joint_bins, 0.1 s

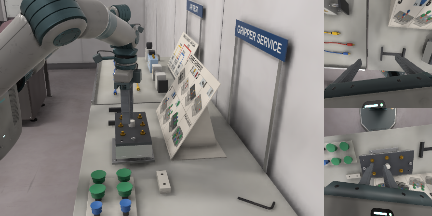R joints 132 17 -116 106 -53 69 83, 513 -24 148, 1 2 -100, 17 99 2, 36. L joints 130 67 -107 116 -68 101 -114, 467 400 162, -1 0 -100, 30 -95 0, 127. Torso joints 596. Base. Camera 571 -1010 584, 5 92 -38, 100 -5 1

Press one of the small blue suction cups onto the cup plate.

125 138 132 132 123 134 89 74 128 128 128 128 128 128 128 253 128 128 128 128
